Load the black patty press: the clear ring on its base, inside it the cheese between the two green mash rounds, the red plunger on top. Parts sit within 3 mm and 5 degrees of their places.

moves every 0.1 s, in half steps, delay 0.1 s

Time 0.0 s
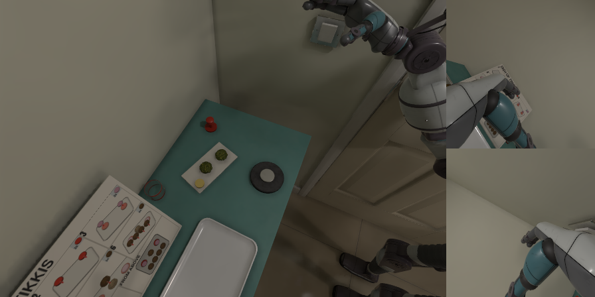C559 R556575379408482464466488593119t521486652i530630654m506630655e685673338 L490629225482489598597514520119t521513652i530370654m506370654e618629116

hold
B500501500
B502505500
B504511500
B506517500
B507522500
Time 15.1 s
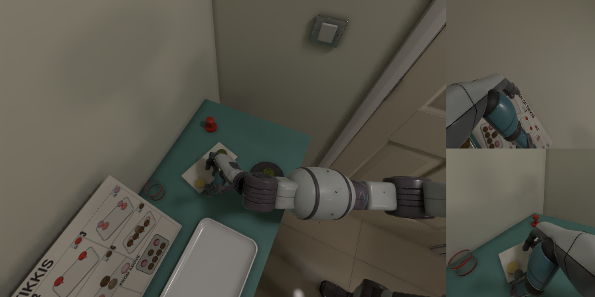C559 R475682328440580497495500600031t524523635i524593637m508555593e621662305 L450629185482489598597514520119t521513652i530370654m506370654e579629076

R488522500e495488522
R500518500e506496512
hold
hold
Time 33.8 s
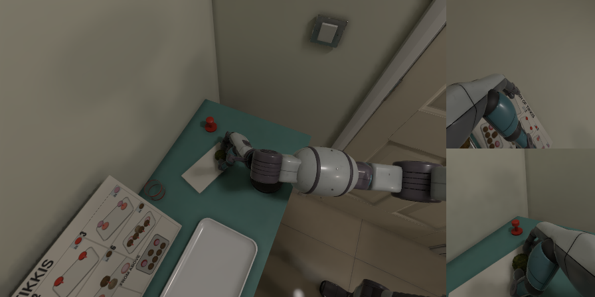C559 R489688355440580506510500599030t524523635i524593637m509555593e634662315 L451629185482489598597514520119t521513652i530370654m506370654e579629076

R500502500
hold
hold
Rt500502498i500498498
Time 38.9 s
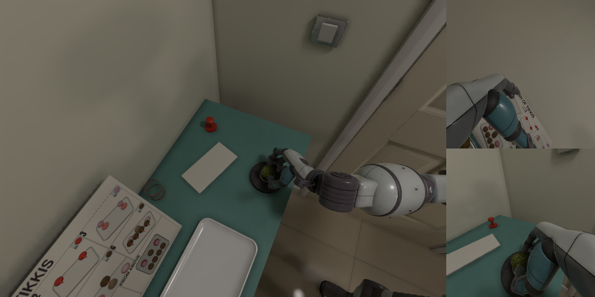C559 R531680333440579506510500599021t524529634i525586635m509555583e672668313 L451629185482489598597514520119t521513652i530370654m506370654e579629076

hold
Rt500501500i500499500
Rt500499500i500501500
hold
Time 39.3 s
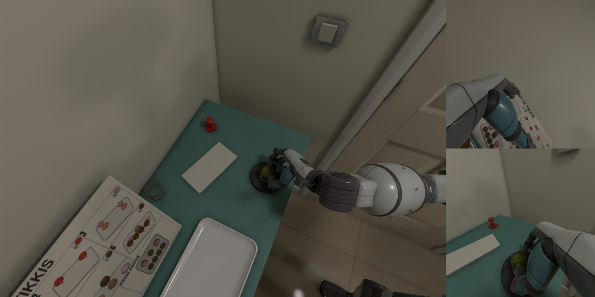C559 R531680333440579506510500599021t524529634i525586636m509555583e672668313 L451629185482489598597514520119t521513652i530370654m506370654e579629076

Rt500499500i500501500
Rt500498500i500502500
Rt500495500i499505500m500499505
Rt500495501i499506501m500500507
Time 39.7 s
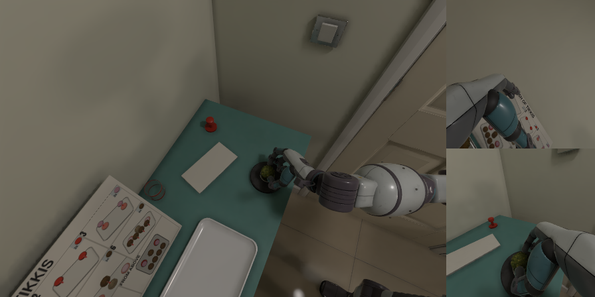C559 R531680333440579506510500599025t524526634i525589636m509555584e672668313 L451629185482489598597514520119t521513652i530370654m506370654e579629076

Rm500500507
Rm500500505
hold
R500492500m500500502
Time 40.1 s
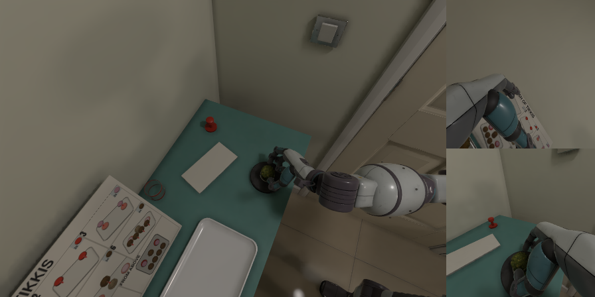C559 R531680333440579506510500599031t524523635i524593637m509554592e672668313 L451629185482489598597514520119t521513652i530370654m506370654e579629076

R500480500
R504466500
R508456498
R512454498e496494512
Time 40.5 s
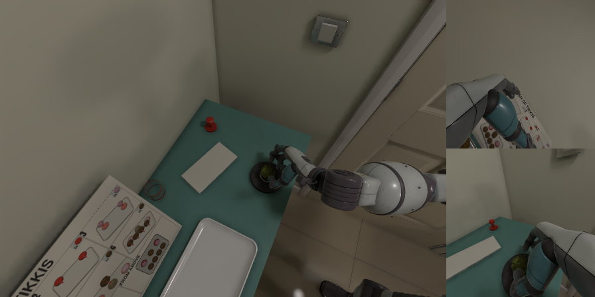C559 R532674333440579506510500599031t524523635i524593637m509555593e672668313 L451629185482489598597514520119t521513652i530370654m506370654e579629076

R514458499e497494514
R512474498e500496510
R506488498e500498502
R500498500
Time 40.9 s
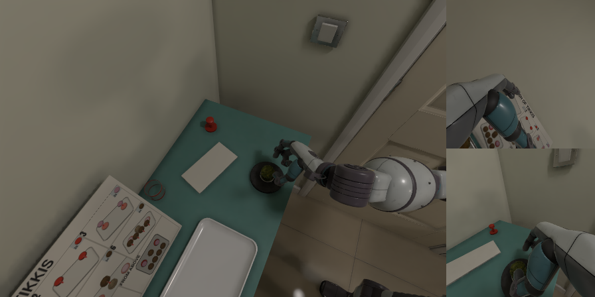C559 R534668333440579506510500599031t524523635i524593637m509555593e672667315 L451629185482489598597514520119t521513652i530370654m506370654e579629076

hold
hold
hold
R500498500
R500498500
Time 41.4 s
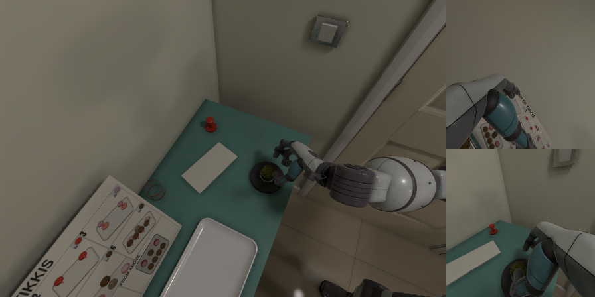C559 R534668333440579506510500599031t524523635i524593637m509555593e672667315 L451629185482489598597514520119t521513652i530370654m506370654e579629076

R498498500
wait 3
Ri500500501
Rt501497506i499506508
Rt500486516i497518516
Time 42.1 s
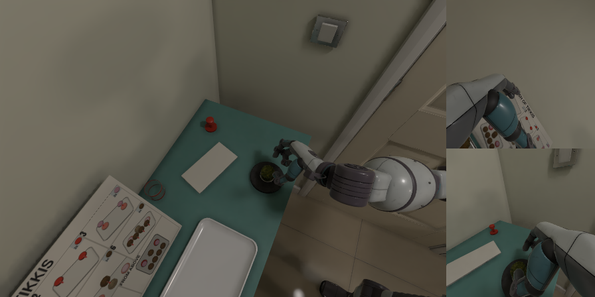C559 R534668333440579506510500599031t524523635i524594637m509555593e671667315 L451629185482489598597514520119t521513652i530370654m506370654e579629076

Rt500473518i498529515
Rt500469510i499523508
Rt498478502i500516500
Rt497490498
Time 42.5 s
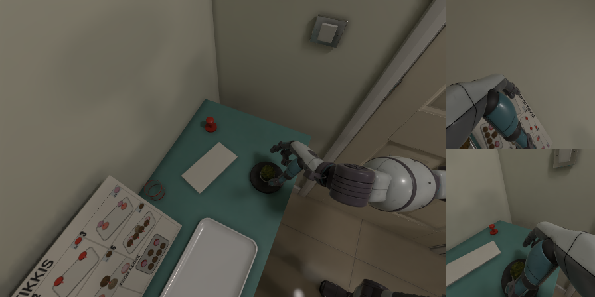C559 R534668333440579506510500599077t524493653i521625654m509555593e671667315 L451629185482489598597514520119t521513652i530370654m506370654e579629076

hold
Rt499499500
hold
R498500500t500507502i500498501
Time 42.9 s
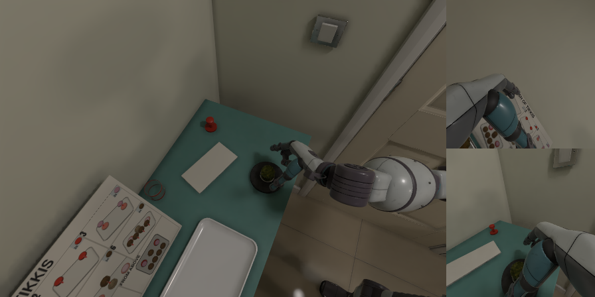C559 R534668333440579506510500599084t522486652i521628653m509555593e671667315 L451629185482489598597514520119t521513652i530370654m506370654e579629076

R484498499500496500500t500511501i500495501
R466498499500490502500t500513501i500492501
R444498496500488502500t500511500i500491501
R426498493500488504500t499510500i500490500e446496508
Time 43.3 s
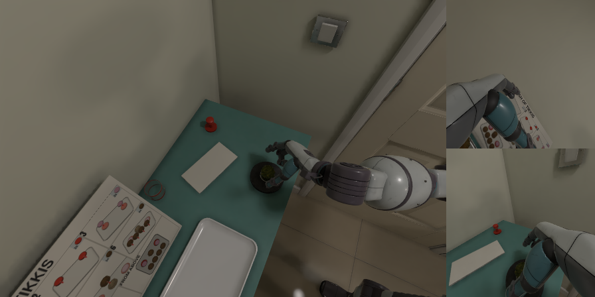C559 R528668333439579503505500600066t522500653i521619655m509555593e667667316 L451629185482489598597514520119t521513652i530370654m506370654e579629076

R406496490500488504500t500505500i500490500e428494507
R396496490500486504500t500504500i500496500e418492503
R390494488498486504500t500501500i500497500e412492497
R390496490498488504500t500504500i500498500m500500499e412488497
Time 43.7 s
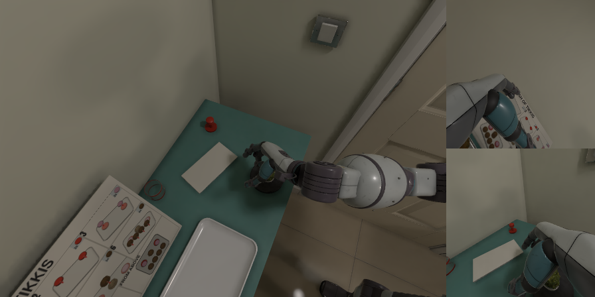C559 R507667330437578497496500600056t521506653i521611655m509555593e650665316 L451629185482489598597514520119t521513652i530370654m506370654e579629076

R390494490500488504500t500501500i500500499m500499500e412486497
R390494490500486504500t500501500i500499500m500499500e414482495
R390496490500486504500t500499500m500500501e414480493
R388494490500488504500i500499500e414474493
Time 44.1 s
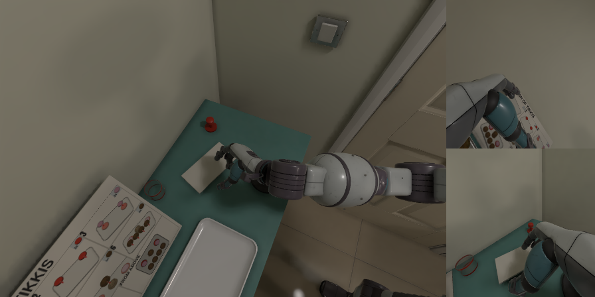C559 R484666328436577491487501599053t522508653i521609655m509554593e632662315 L451629185482489598597514520119t521513652i530370654m506370654e579629076

R390496488500488504500t500499500e414472491
R390494488500488504500e416468489
R390496490500488504500e416464487
R390494490500486504500e416458491
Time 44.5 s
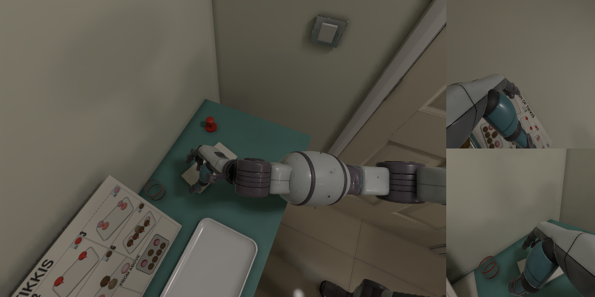C559 R461665325436576485478500598054t522507653i521609654m509554593e614655313 L451629185482489598597514520119t521513652i530370654m506370654e579629076

R392500490500486506500e420444511
R396506490500488506500e424442511
R414514495500490504500e438454500
R436524494498488504500
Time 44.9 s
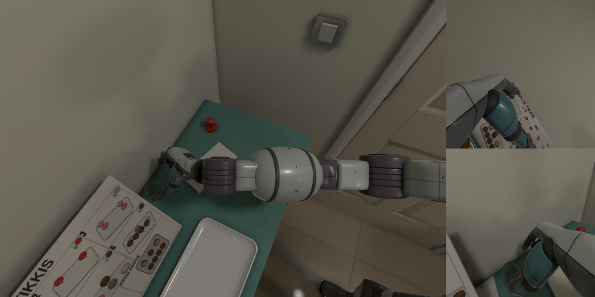C559 R440666323436574479469500595054t522507653i521609654m509554593e598644313 L451629185482489598597514520119t521513652i530370654m506370654e579629076

R466530499
R488526500
R500516500
R502508502
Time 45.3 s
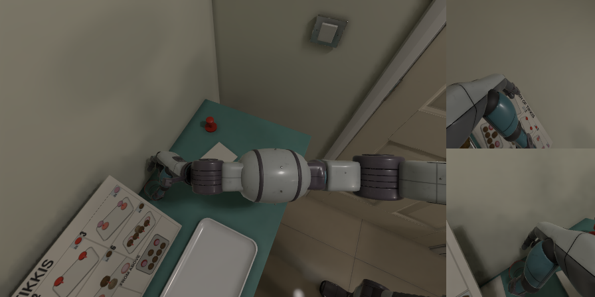C559 R436671322436573477466500594054t522507653i521609654m509554593e595643312 L451629185482489598597514520119t521513652i530370654m506370654e579629076

hold
R500502500
hold
hold
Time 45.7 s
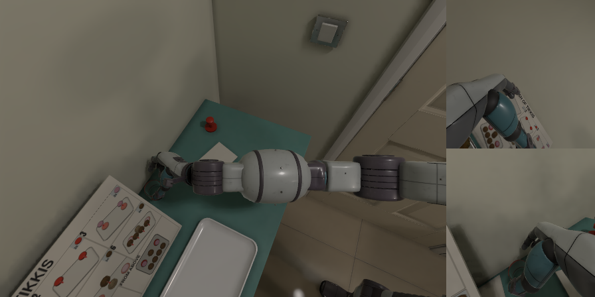C559 R436672322436573477466500594054t522507653i521609654m509554593e595643311 L451629185482489598597514520119t521513652i530370654m506370654e579629076

hold
R500502500
R500502500
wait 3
R494510498
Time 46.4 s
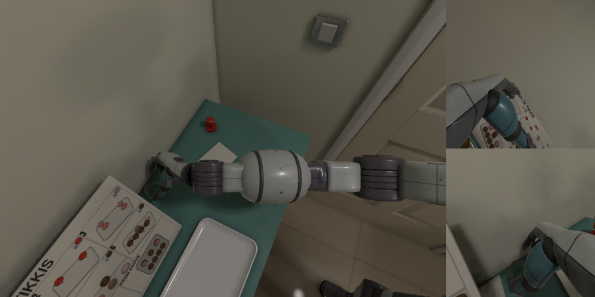C559 R436672322436573477466500594054t522507653i521609654m509554593e595643311 L451629185482489598597514520119t521513652i530370654m506370654e579629076

R490520496
R488532494
R490536494
R494534496
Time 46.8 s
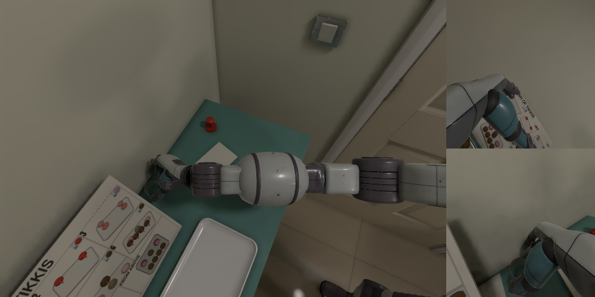C559 R434676321436573477466500594054t522507653i521609654m509554593e594643309 L451629185482489598597514520119t521513652i530370654m506370654e579629076

R498528500
R500520502
R500514500
R500508500
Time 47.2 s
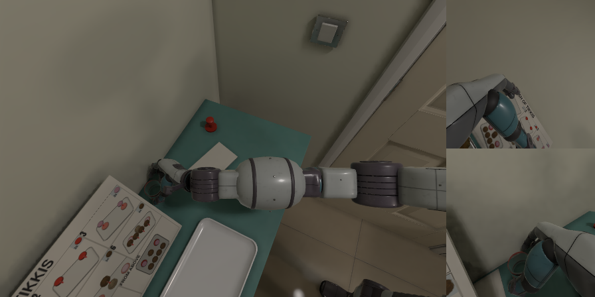C559 R433682321436573477466500594054t522507653i521609654m509554593e593644307 L451629185482489598597514520119t521513652i530370654m506370654e579629076

hold
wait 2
Rt500503500i500495500
Rt500505500i500494500
Ri500494500
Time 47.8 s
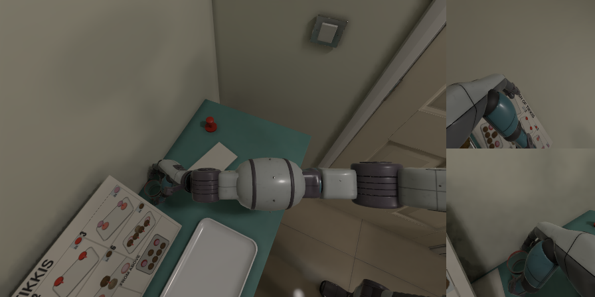C559 R433682321436573477466500594051t522508653i521606654m509554593e593644307 L451629185482489598597514520119t521513652i530370654m506370654e579629076

Rt500504500i500494500
Rt500504500i500494500
Rt500504500i500495500
Rt500504500i500495500
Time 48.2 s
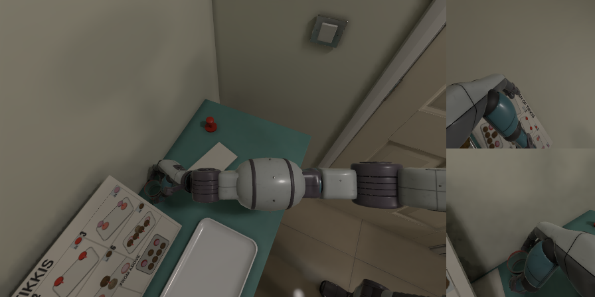C559 R433682321436573477466500594042t522514653i521598654m509554593e593644307 L451629185482489598597514520119t521513652i530370654m506370654e579629076

Rt500504500i500495500
Rt500504500i500495500
Rt500504500i501496500
Rt500502500i500498500m500500499
Rt500507499i501494499m500500496
Rt501511499i501489499
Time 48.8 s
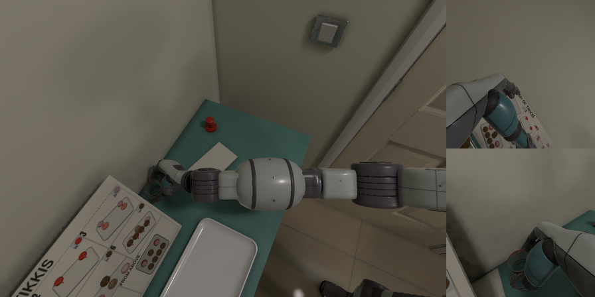C559 R433682321436573477466500594036t522517653i522594654m509554593e593644307 L451629185482489598597514520119t521513652i530370654m506370654e579629076

Rm500500496
R500490500t501512499i502488499m500500496
R500472500t500513498i501488498m500500496e500492512
R506448500m500500496e503492520
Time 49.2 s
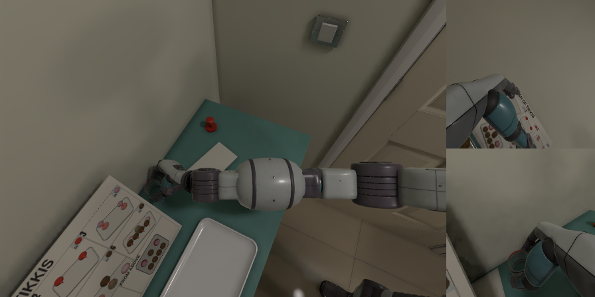C559 R433681321436573477466500594035t522518653i522593655m509554587e593644308 L451629185482489598597514520119t521513652i530370654m506370654e579629076

R514428501500502500500i501488498m500500496e509494522
R538426505500506498500e527508525
R568432509500508500500t501513499m500500496e551522530
R596454512500510500500e575536533
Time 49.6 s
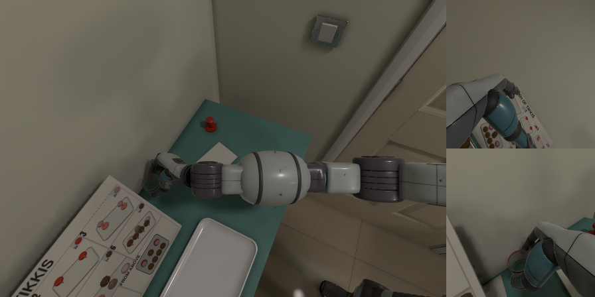C559 R438667322435573479469500595034t521519653i522593655m509555583e599645313 L450629185482489598597514520119t521513652i530370654m506370654e579628076

R610474514500510500500e587542533
R616490514500510498500m500501498e593542529
R616500514500510498500e595540526
R616498514500510500500e597534524
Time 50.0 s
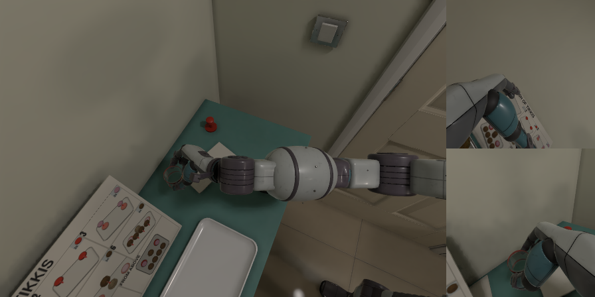C559 R461662325434573484476500597035t521519653i522593655m509555579e618654319 L451629185482489598597514520119t521513652i530370654m506370654e579628076

R616502514500510500500e599530522
R618502512500510498500e597524520
R618500512500510498500e597520518
R616500514500510498500e599516516
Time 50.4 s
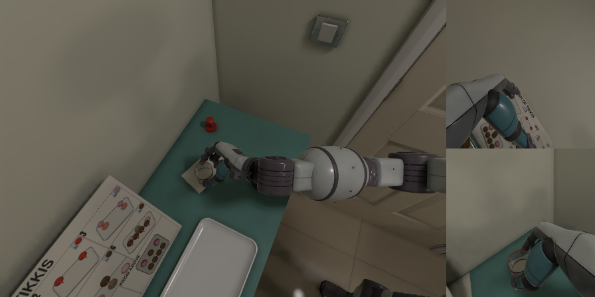C559 R485662327432573489483500599035t521519653i522593655m509556579e638659323 L451629185482489598597514520119t521513652i530370654m506370654e579628076

R616504514498510500500e602512514
R615502516498510500500e602508514
R618504514500510498500e604504512
R612504514500510498500e600500510
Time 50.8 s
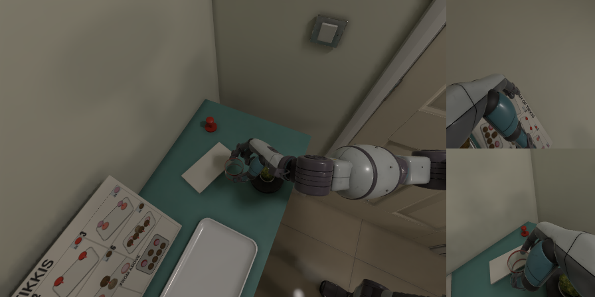C559 R508662331432573493491500600035t521519653i522593655m509556579e659661326 L451629185482489598597514520119t521513652i530370654m506370654e579628076

R604504512500510500500e592496505
R588512509500510498500e580496501
R568518507500510498500e562498496
R542516506500508500500
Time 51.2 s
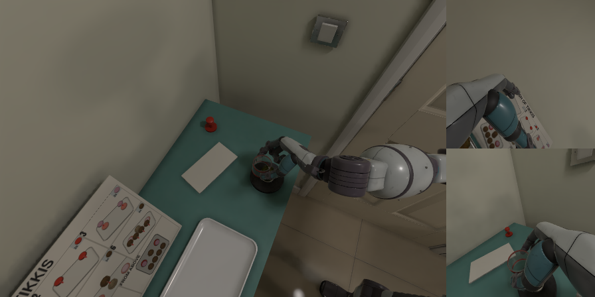C559 R528664333432573498497500600035t521519653i522593655m509556579e676660326 L451629185482489598597514520119t521513652i530370654m506370654e579628076

R520520503
R504514502
hold
hold
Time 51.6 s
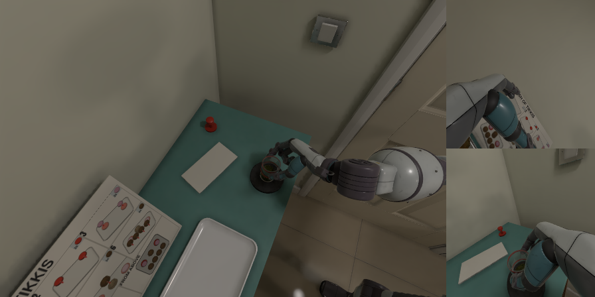C559 R532667334431573500500500600035t521519653i522593655m509556579e679661325 L451629185482489598597514520119t521513652i530370654m506370654e579629076

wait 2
R498502500
R496506500
R496508500
R498510500
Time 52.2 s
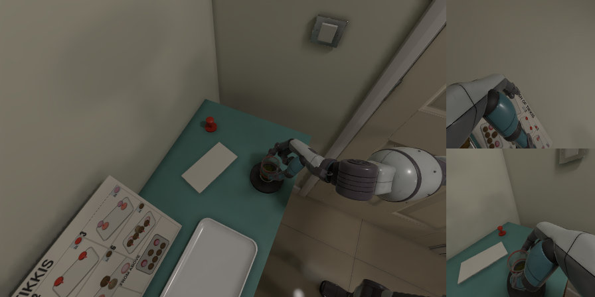C559 R532668334432573500500500600035t521519653i522593655m509556579e679661325 L451629185482489598597514520119t521513652i530370654m506370654e579629076

R500510502
R500510500
R500510500
R500512500
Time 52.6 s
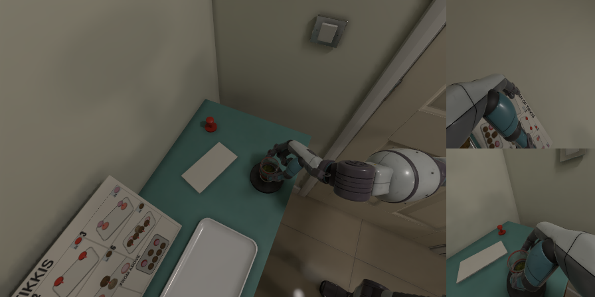C559 R531670334432573500500500600035t521519653i522593655m509556579e679661324 L451629185482489598597514520119t521513652i530370654m506370654e579629076

R500512500
R500510500
R500510500e502498504
R502510500
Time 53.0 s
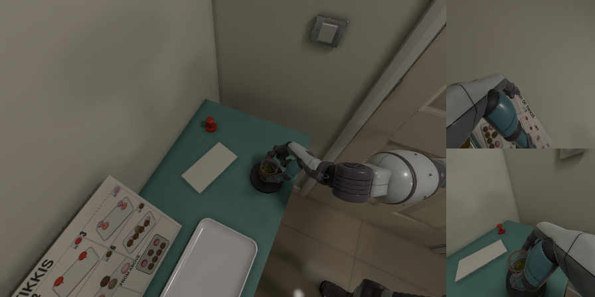C559 R531672334432573500500500600035t521519653i522593655m509556579e680661324 L451629185482489598597514520119t521513652i530370654m506370654e579629076

R502510500
R502508500
R500510500
R500510500
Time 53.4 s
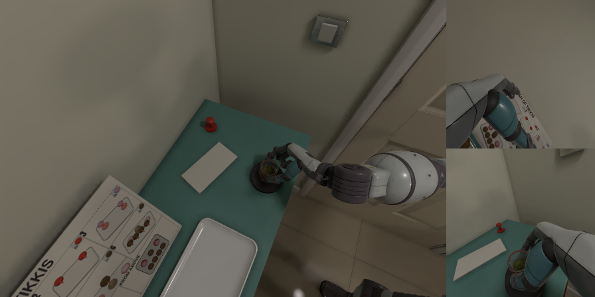C559 R532674334431573500500500600035t521519653i522593655m509556579e680661323 L451629185482489598597514520119t521513652i530370654m506370654e579629076

R500512500
R500510500
R500510500
R500510500
